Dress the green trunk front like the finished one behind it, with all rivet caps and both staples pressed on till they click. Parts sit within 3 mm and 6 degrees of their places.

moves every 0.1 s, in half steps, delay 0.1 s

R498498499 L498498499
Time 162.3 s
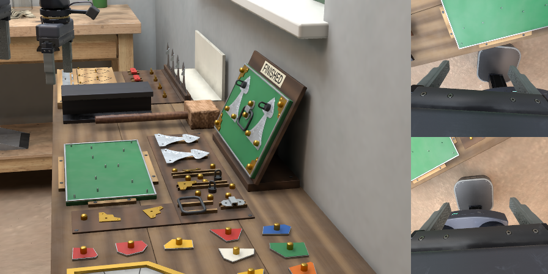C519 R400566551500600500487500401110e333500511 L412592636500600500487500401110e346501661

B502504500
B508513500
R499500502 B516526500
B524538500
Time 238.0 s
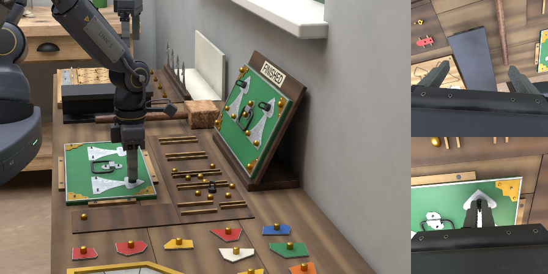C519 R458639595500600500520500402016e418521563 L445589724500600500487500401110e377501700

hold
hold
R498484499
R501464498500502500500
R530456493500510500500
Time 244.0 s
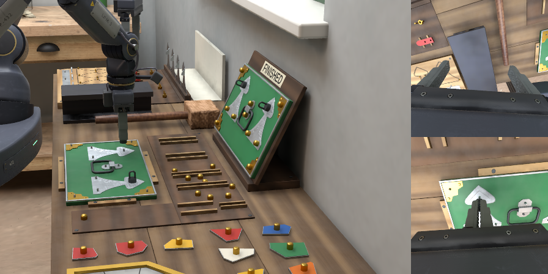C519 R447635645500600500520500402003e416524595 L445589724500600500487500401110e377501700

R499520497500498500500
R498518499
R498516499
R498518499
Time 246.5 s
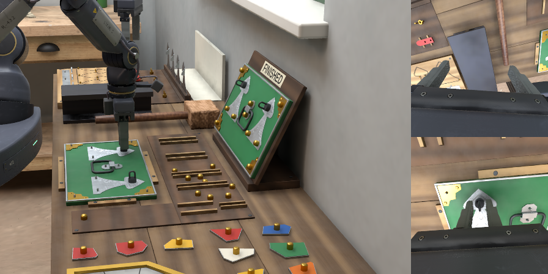C519 R448636645500600500521500402023e416524595 L445589724500600500487500401110e376501700

R566462472
R592478460
R601490456
R603498457
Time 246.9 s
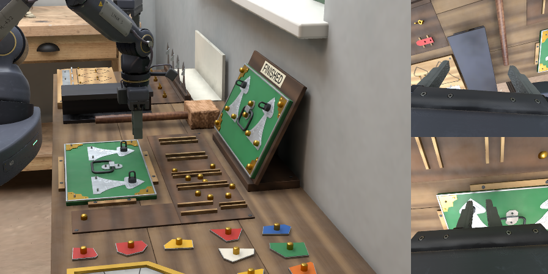C519 R462630639500600500521500402023e421527589 L445589724500600500487500401110e377501700

R603500457
R604500455
R604498455
R600500458
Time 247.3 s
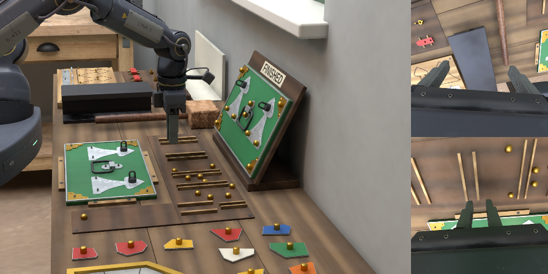C519 R484630630500600500521500402023e429538586 L445589724500600500487500401110e376501700

R599504460
R575514468
R548522478
R522520490
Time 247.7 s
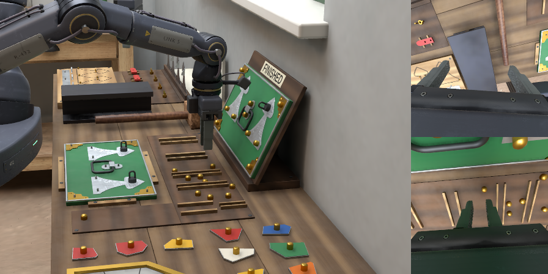C519 R502632622499600500521500402023e436552587 L445589724500600500487500401110e376501700

hold
R499500497
hold
hold
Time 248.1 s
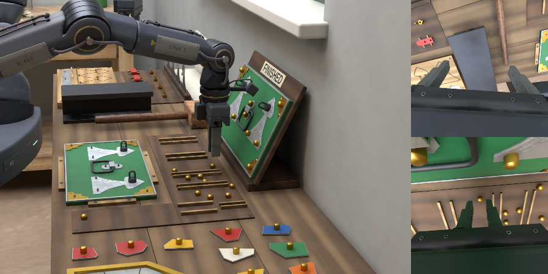C519 R503634622500600500521500402023e436553587 L445589724500600500487500401110e376501700

hold
R498508499
R498520499500502500500
R499530497
R499532497
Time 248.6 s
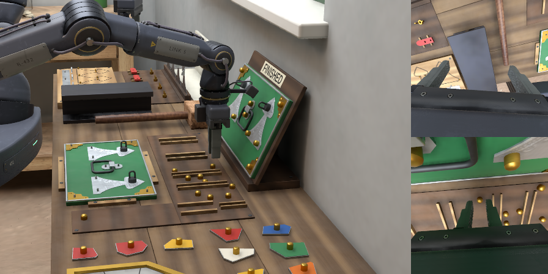C519 R503637622500600500520500402023e437555588 L445589724500600500487500401110e376501700

R498528499
R498520499
R498510499
hold
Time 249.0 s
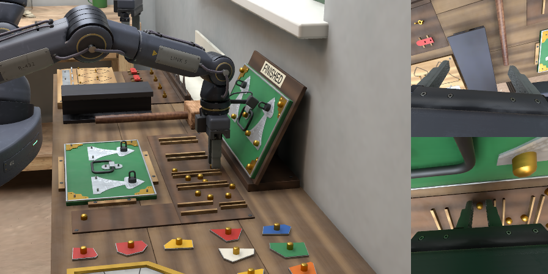C519 R504642622500600500520500402023e438558588 L445589724500600500487500401110e376501700

hold
hold
R498498499501500498477
hold
hold
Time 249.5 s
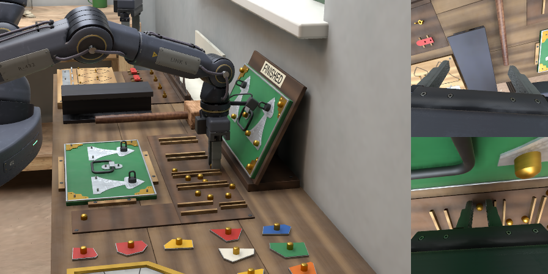C519 R504643622501600500520500402023e437557588 L445589724500600500487500401110e376501700

hold
hold
hold
R497486498
R497464498
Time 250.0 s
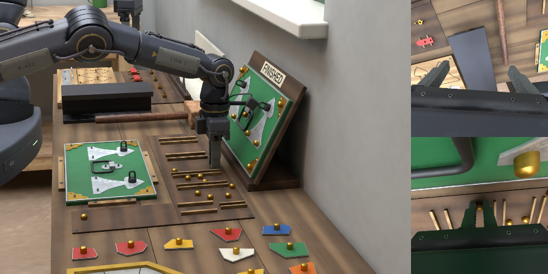C519 R504642622500600500520500402012e437557588 L445589724500600500487500401110e376501700

R482446499
R453438497
R421452495
R400472491e462412463
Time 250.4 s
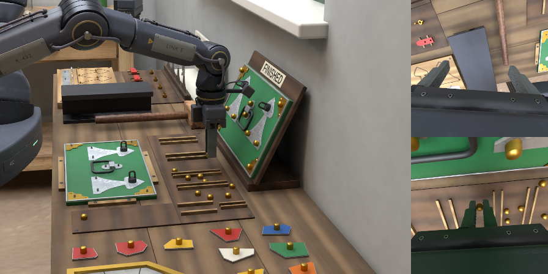C519 R498632622501600500520500402012e432542584 L445589724500600500487500401110e376501700

R393492491
R389498491
R386498492
R389500491
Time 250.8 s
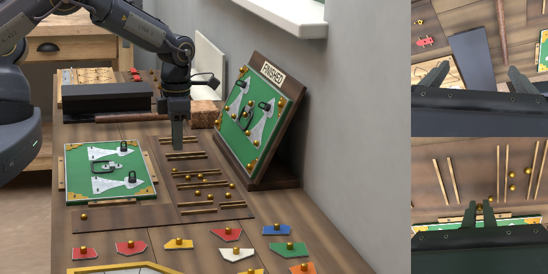C519 R476630620501600500520500402012e423527578 L445589724500600500487500401110e376501700

R389500491
R393502491
R408508494
R438518495
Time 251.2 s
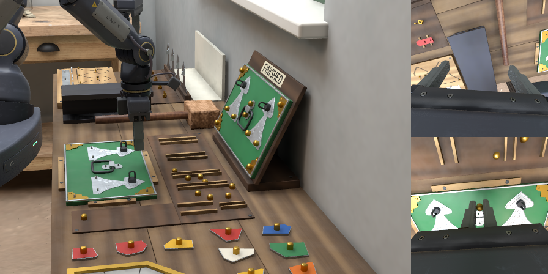C519 R454631619501600500520500402012e414518577 L445589724500600500487500401110e376501700

R467520496
hold
hold
R498498499
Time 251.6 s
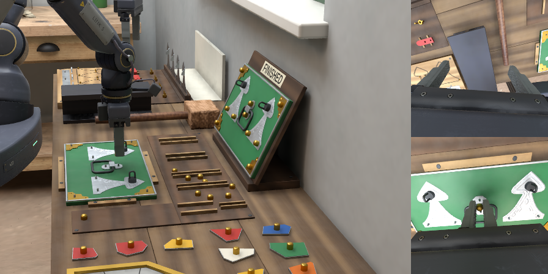C519 R448634619500600500520500402012e414517578 L445589724500600500487500401110e377501700

hold
R498502499
R499510497500498500500
R501516498
R501520498
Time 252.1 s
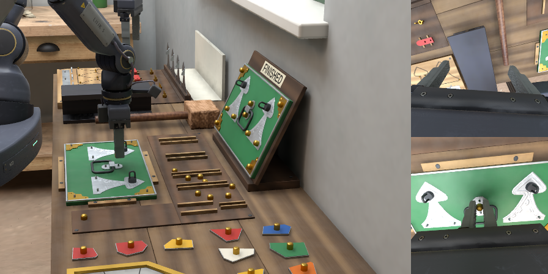C519 R448636619500600500521500402012e415518579 L445589724500600500487500401110e376501700

R498520499
R498518499
R498514499502500501500
R498512499
